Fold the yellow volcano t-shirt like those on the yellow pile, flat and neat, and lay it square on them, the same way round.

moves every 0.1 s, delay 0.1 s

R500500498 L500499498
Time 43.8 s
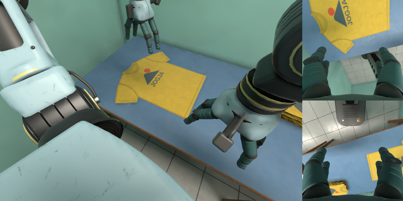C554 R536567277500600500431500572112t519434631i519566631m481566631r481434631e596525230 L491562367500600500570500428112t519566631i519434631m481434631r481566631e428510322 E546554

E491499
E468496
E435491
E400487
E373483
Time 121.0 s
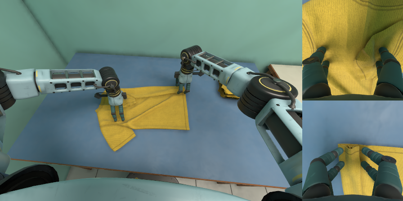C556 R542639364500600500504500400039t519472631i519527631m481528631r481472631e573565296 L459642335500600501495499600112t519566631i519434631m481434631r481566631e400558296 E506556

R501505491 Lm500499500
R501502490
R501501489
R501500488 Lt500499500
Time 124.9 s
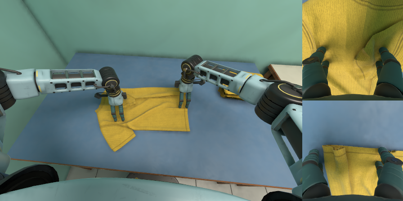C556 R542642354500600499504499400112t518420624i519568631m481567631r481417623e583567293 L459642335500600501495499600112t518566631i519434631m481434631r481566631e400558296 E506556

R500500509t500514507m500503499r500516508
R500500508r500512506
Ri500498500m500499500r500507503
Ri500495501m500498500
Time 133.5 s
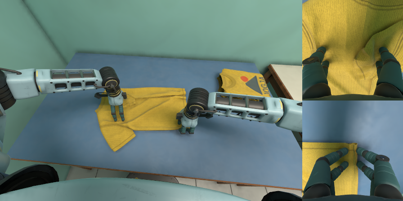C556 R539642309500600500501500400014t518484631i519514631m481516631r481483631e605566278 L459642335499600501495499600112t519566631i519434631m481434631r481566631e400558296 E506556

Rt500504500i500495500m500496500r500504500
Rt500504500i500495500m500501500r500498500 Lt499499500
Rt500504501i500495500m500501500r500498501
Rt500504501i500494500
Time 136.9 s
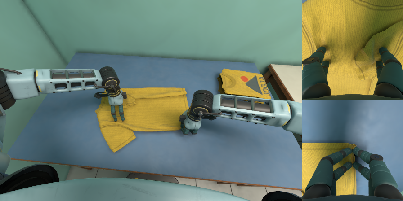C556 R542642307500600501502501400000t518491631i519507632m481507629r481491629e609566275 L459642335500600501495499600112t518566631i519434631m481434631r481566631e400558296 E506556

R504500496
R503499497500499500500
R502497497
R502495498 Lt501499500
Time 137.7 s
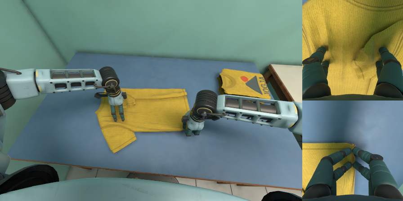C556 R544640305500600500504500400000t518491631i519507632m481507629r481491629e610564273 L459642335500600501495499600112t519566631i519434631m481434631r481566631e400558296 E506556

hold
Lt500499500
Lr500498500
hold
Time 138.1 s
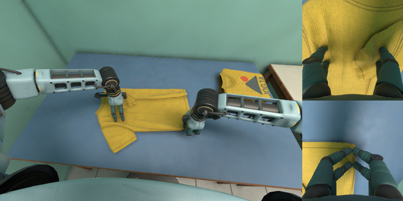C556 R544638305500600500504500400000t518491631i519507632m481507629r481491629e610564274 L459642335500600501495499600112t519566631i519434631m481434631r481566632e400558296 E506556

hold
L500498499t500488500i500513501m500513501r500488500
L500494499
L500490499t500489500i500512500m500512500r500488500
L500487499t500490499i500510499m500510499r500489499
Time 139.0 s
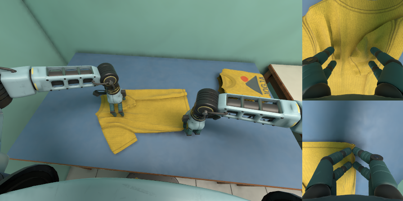C556 R544638305500600500504500400000t518491631i519507632m481507629r481491629e610564273 L459636335500600500495500600072t519543631i519455631m481455631r481545631e398555295 E506556

L500485497t500488500i500512500m500512500r500488500
L500486495t500488500i500512500m500512500r500488500
L500488491499501500500t500495500i500511500m500511500r500489500
L500489487498501500500t500495500i500505500m500505500r500495500
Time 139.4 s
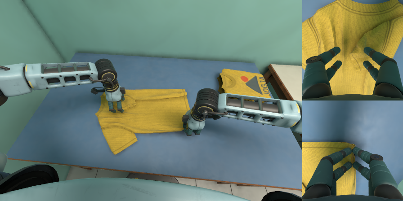C556 R544638305500600500504500400000t518491631i519507632m481507629r481491629e610564273 L459632334500600500495500600044t519529631i519469631m481469631r481531631e397554294 E506556

L500489481t500499500
L500490476498501500500t500486497i500518495m500519495r500482495
L500490471498501500500t500499500i500502500m500502500r500498500
L500492467498501500500t500489497i500517495m500517495r500483495
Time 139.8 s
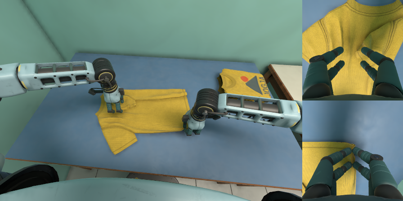C556 R544638305500600500504500400000t518491631i519507632m481507629r481491629e610564273 L459628328500600498496502600026t519521630i519479630m481479630r481521630e394553292 E506556

L500493465498502500500t500505502i500494502m500493502r500506502e492495492
L500495464498502500500t500504501
L500496465497501500500m500491502
L500498467r500505501
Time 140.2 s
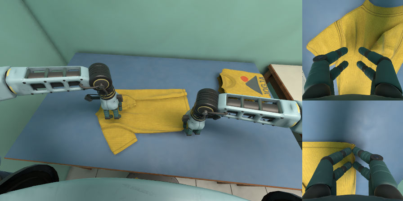C556 R544638305500600500504500400000t518491631i519507632m481507629r481491629e610564273 L459626317500600497498503600029t519523631i519478631m481478631r481522631e391551289 E506556

L500501469498501500500i500498500
L500503470
L501506471499501500500
L501507472
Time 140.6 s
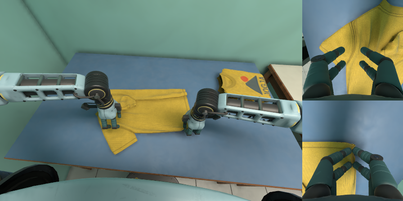C556 R544638305500600500504500400000t518491631i519507632m481507629r481491629e611564273 L459626307500600495499505600033t519525631i519475631m481475631r481525631e389552286 E506556

L501509473
L500510474499501500500
L500511475
L500512476
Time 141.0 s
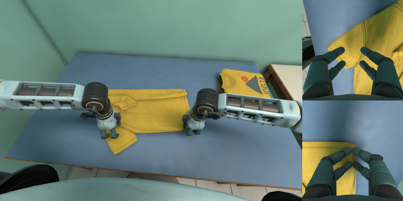C556 R544638305500600500504500400000t518491631i519507632m481507629r481491629e610564273 L459629298500600494500506600033t519525631i519475631m481475631r481525631e388554285 E506556

L500512478
L500512480499500500500
L500511481
L501510483
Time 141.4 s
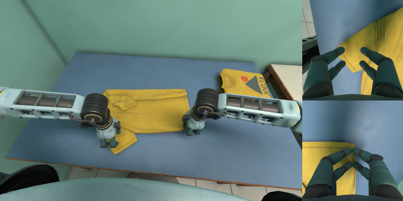C556 R544638305500600500504500400000t518491631i519507632m481507629r481491629e610564274 L459633292500600494500506600033t519525631i519475631m481475631r481525631e387556284 E506556

L501509485
L500508488
L500506492
hold
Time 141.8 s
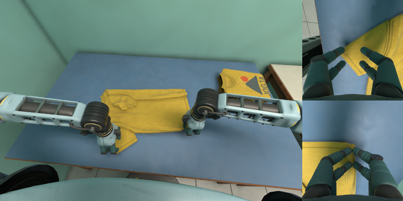C556 R544638305500600500504500400000t518491631i519507632m481507629r481491629e610564274 L460637287499600493500507600033t519525631i519475631m481475631r481525631e387558284 E506556

hold
hold
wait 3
L500500500e500496502
hold
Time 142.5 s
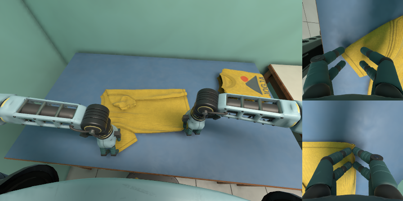C556 R544638305500600500504500400000t518491631i519507632m481507629r481491629e610564274 L460637286500600493500507600033t519525631i519475631m481475631r481525631e387558284 E506556

hold
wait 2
L500501499
L500502499501500500500
L501504498
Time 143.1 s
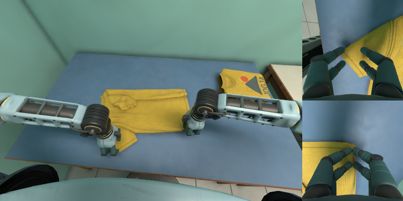C556 R544639305500600500504500400000t518491631i519507632m481507629r481491629e610564274 L460638287500600493500507600033t519525631i519475631m481475631r481525631e388558284 E506556

L502506498502500500500
L502507497503500500500
L502508497503499500500
L502508497503499500500
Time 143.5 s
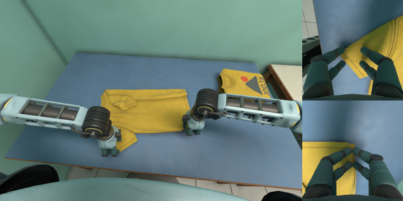C556 R544639305500600500504500400000t518491631i519507632m481507629r481491629e610564273 L460640286500600496500504600033t519525631i519475631m481475631r481525631e388559285 E506556

L502507497503499500500
L502506498
L501505498
L501503499501500500500
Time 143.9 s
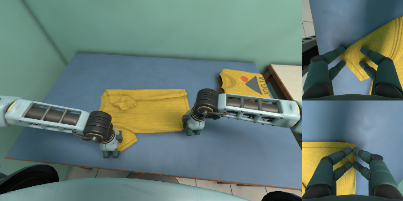C556 R544639305500600500504500400000t518491631i519507632m481507629r481491629e610564274 L461642286500600499499501600033t519525631i519475631m481475631r481524631e389561285 E506556

hold
Lt500501500
hold
Lr500501500
Lr500502501
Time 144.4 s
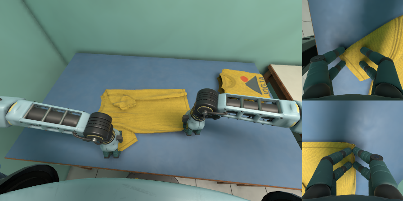C556 R544639306500600500504500400000t518491631i519507632m481507629r481491629e610564274 L461642286500600500499500600033t519524631i519475631m481475631r481524631e389561285 E506556

Lt500496500i500505500m500505500r500496500
hold
Li500505500
Lt500496500i500505500m500505500r500496500
Li500505500m500504500
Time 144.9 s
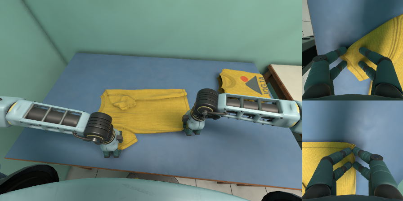C556 R544639305500600500504500400000t518491631i519507632m481507629r481491629e610564274 L461642286500600500499500600024t519521631i519480631m481480631r481521631e389561285 E506556

Lt500496500i500505500m500505500r500496500
Lt500496501i500505500m500504500
Li500505500m500504500r500497501
Lt500496501i500505500m500504500r500497501
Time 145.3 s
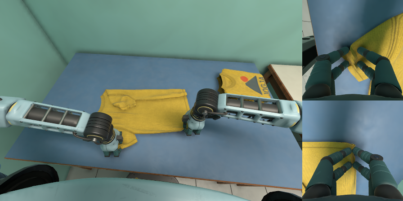C556 R544639306500600500504500400000t518491631i519507632m481507629r481491629e610564274 L461642286500600500499500600014t519516631i519486631m481485631r481518631e389561285 E506556

Lt500495500i500505500m500504500r500502500
Lt500495500i500505500m500504500
Lt500495500i500505500m500504500r500503500
Lt500495500i500505500m500505500
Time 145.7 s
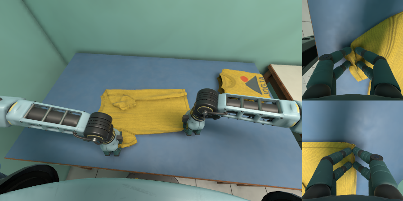C556 R544639306500600500504500400000t518491631i519507632m481507629r481491629e610564274 L461642286499600500499500600005t519512631i519491631m481489631r481518630e389561285 E506556

Lt500495500i500505500
Lt500501500i500506500m500505500
Lt500501500i500507499m500505500
Li500508499m500505500
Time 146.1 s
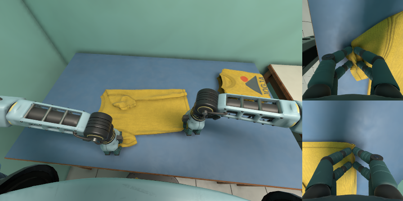C556 R544639306500600500504500400000t518491631i519507632m481507629r481491629e610564274 L461642286499600500499500600001t519511631i519493632m481494631r481519631e389561286 E506556

Lm500505500
Lt500494498i500512495m500508497r500492498
Lt500481491i500529481m500524484r500473488
Lt500471482i500541464m500535468r500459474
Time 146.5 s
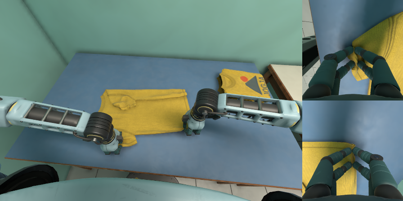C556 R544639306500600500504500400000t518491631i519507632m481507629r481491629e610564274 L461642286499600499499501600000t519511631i519495633m481499630r481517630e389561286 E506556

Lt500468478i500544457m500538462r500458469
Li500544458m500538463r500458470
hold
L499502499
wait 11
L499501498499500500500
L499500497498500500500
L499499496497500500500
L499498496496500499500
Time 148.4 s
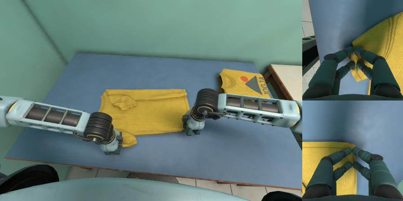C556 R544639306500600500504500400000t518491631i519507632m481507629r481491629e610564274 L461642286499600499499501600000t519511631i519496632m481500630r481516630e389561285 E506556

L499496495496500499500
L499495495495500499500
L499494495495499500500
L499494495495500500500
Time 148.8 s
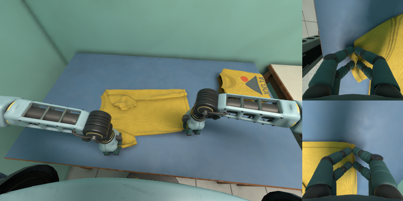C556 R544638305500600500504500400000t518491631i519507632m481507629r481491629e610564274 L460641284500600494499506600000t519511631i519496632m481500630r481516630e388560285 E506556

L499495495495500500500
L499496495496500500500
L499496495496500500500
hold
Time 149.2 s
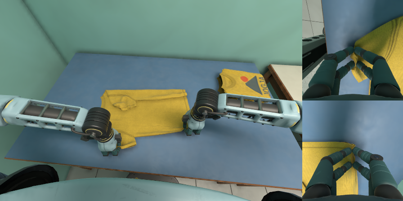C556 R544638305500600500504500400000t518491631i519507632m481507629r481491629e610564273 L460639283500599488499512599000t519511631i519496632m481500630r481516630e388559284 E506556

L500498497498500500500
hold
L500499499
hold
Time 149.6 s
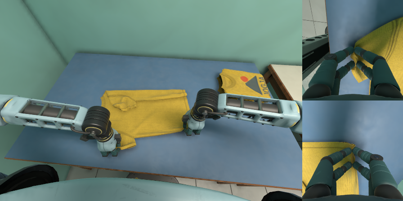C556 R544639305500600500504500400000t518491631i519507632m481507629r481491629e610564274 L460639282500599486499514599000t519511631i519496632m481500630r481516630e388559284 E506556

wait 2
R500499500 L500498500
R500498500499500500500 L500496501499500500500
R500498501 L500494503
R500497501499500500500 L499493504498499500500
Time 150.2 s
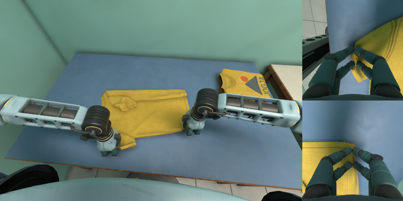C556 R544638306500600499504499400000t518491631i519507632m481507629r481491629e610564274 L460638282500599486499514599000t519511631i519496632m481500630r481516630e388559284 E506556

R500497502499500500500 L499492505
R500496502498500500500 L500490506498499500500
R500496502498500500500 L500489507
R500496503498500500500 L500488508498500500500
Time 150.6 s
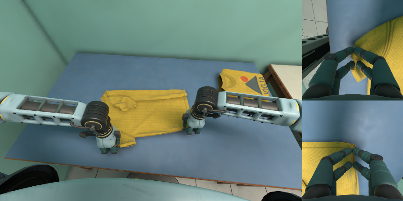C556 R544637306500600498504498400000t518491631i519507632m481507629r481491629e610564274 L460635284500599484498516599000t519511631i519496632m481500630r481516630e387557284 E506556

R500496504498500500500 L500487509498499500500
R500495504497500500500 L500486511497499500500
R500495504497500500500r500536471 L500484513
R500494505497500500500 L499483514
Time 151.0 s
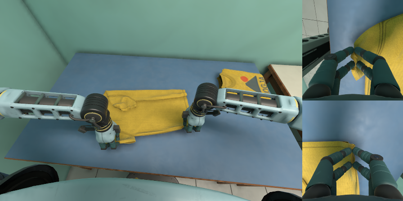C556 R544636308500600495504495400000t518491631i519507632m481507629r481491629e609563275 L460631288501598481497519598000t519511631i519496632m481500630r481516630e387555284 E506556

R499494506497500500500 L499481516
R499494507497500500500 L499480517499500500500
R499494508496500499500 L500480520
R500494508496500499500 L499481521
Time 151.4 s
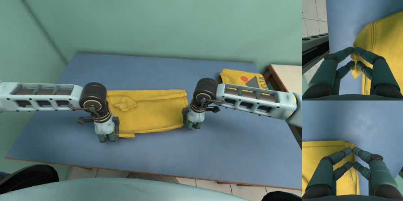C556 R543634310500600491504491400000t518491631i519507632m481507629r481491628e607563277 L459625293501598480497520598000t519511631i519496632m481500630r481516630e387553284 E506556

R500495509496500500500 L499482523499500500500e504490506
R500495509496500500500 L499483525
R500496510496500500500 L499483527499500500500
R500496510496500500500 L499484528
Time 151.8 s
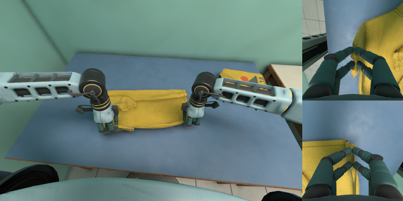C556 R543633313501599487504487401000t518491631i519507632m481507629r481491628e606562279 L459620300501598479497521598000t519511631i519496632m481500630r481516630e388550286 E506556

R499497511496500500500e490497510 L499486530499500500500
R499497511496500500500 L499489531
R499498511496500500500 L499492531
R500498511496500500500 L499496531500500500500
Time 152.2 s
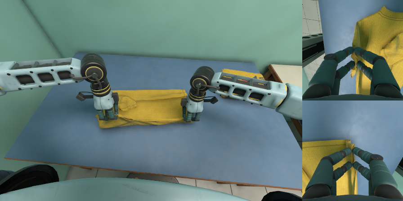C556 R543632317501598481504481402000t518491631i519507632m481507629r481491628e602561282 L459614311501597477497523597000t519511631i519496632m481500630r481516630e391548289 E506556

R500500511496500500500 L498501531
R500501511496500500500 L498505532499500500500
R500503511496500500500 L498508531
R499504511497500500500 L499510531
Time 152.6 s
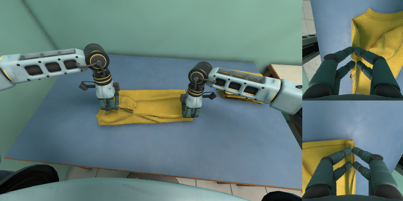C556 R543632320501597476504476403000t518491631i519507632m481507629r481491628e599562285 L458615322501597476497524597000t519511631i519496632m481500630r481516630e395549293 E506556

R500504510497500499500 L499512528500500500500
R500504509497500499500 L499512526
R500504508497500499500 L499514524
R500504508497500500500 L499515522500500500500e514504510
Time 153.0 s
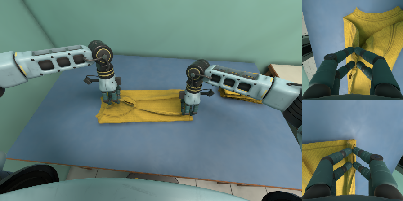C556 R543633324501596472504472404000t518491631i519507632m481507629r481491628e595563287 L458619331501597475497525597000t519511631i519496632m481500630r481516630e400551296 E506556

R500505507 L499517520e517504512
R500505507498499500500 L499518519e515505510
R500505506498499500500 L499519516
R499505505497500500500 L499519515500500500500
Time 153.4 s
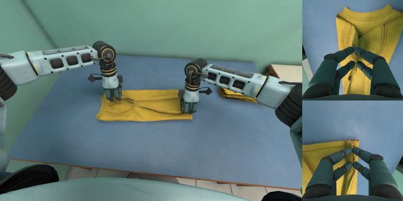C556 R543635327501595470504470405000t518491631i519507632m481507629r481491628e592564289 L457625338501597474497526597000t519511631i519496632m481500630r481516630e404553300 E506556

R500504504 L499518513
R500505503498500500500 L499517511
R500504503 L500515509
R500504502499500500500 L500513507
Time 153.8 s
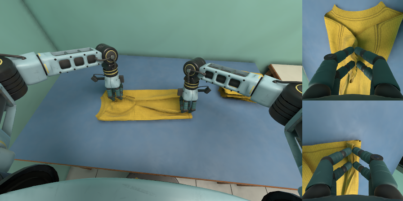C556 R543636328501594467504467406000t518491631i519507632m481507629r481492628e590565290 L457630343501597474497526596000t519511631i519496632m481500630r481516630e408555302 E506556

R500502501 L500508504
L500504502
hold
hold
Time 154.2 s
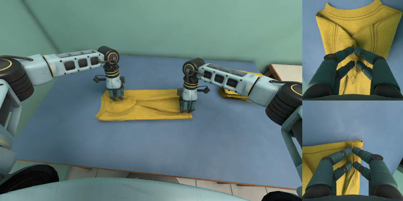C556 R543637329501594466504466406000t518491631i519507632m481507629r481492628e589565290 L457633344501597474497526597000t519511631i519496632m481500630r481516630e409556302 E506556

hold
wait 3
R500499500498500500500 L500499499498500500500
R500499501496500500500 L500500499496500500500
R500500502494500500500 L500501500494500500500
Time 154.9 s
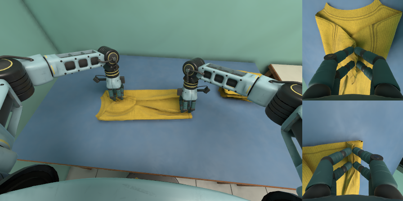C556 R543637329501594465504465407000t518491631i519507632m481507629r481492628e588565291 L457633344501596473497527596000t519511631i519496632m481499630r481516630e410556303 E506556

R500500503493500499500 L500502501492500500500
R500501504492500499500 L500502501490500500500
R500500504491500499500 L500502501489500500500
R500501504491500500500 L500502501489500500500
